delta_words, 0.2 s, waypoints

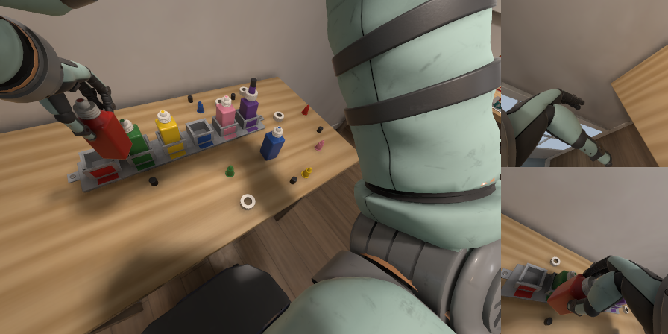R -205 226 207, 0 100 0, -9 0 100, 36, tips 13 14 105, 17 62 106, 3 62 105. L -486 121 -45, 0 100 0, 77 0 -64, 81, tips 13 10 103, 18 -89 104, 3 -90 105. Base. Camera 405, 14 83 55, 99 -17 0

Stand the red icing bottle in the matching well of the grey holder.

R left 28 up 2 away 6 ccw 10 close 15t502521496i500488497m500492499 L right 0 B500500500
